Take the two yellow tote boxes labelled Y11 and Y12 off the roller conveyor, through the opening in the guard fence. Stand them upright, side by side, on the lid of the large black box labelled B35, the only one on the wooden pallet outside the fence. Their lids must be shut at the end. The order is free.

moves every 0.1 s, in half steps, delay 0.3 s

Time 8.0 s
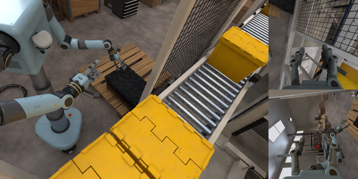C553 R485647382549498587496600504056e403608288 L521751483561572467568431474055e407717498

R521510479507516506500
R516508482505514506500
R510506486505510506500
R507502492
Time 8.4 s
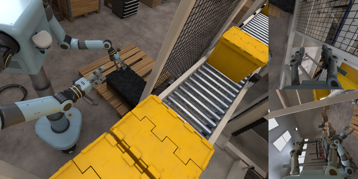C553 R492648376563495578491599513056e403611287 L521751483561572467568431474055e407717498

R503502497
R502500501500502500500
hold
hold
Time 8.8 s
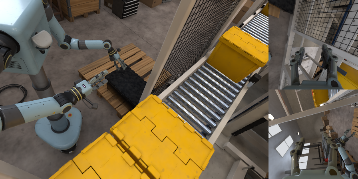C553 R494650373568495573489598517056e403612287 L521751483561572467568431474055e407717498

hold
hold
R493504494513498512500
R491508489526496524500
R490508484531498530500
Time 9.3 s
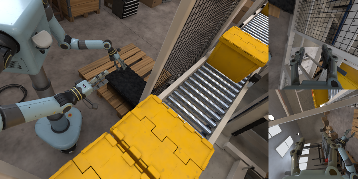C553 R495650373569495572489598517056e404612287 L521751483561572467568431474055e407717498

R491510487531500530500
R495512490531500528500e464588487
R500514492531500528500e471578493
R505514489531502530500e478566498
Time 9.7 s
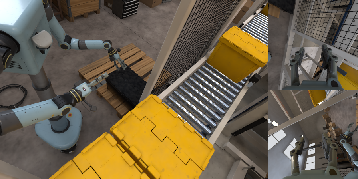C553 R493651371568494573475592531056e397623283 L521751483561572467568431474055e407717498

R505514489531504530500e481558501
R505514489531506528500e479582506
R509516490533508529500e478602512
R515514492534508527500e479604523
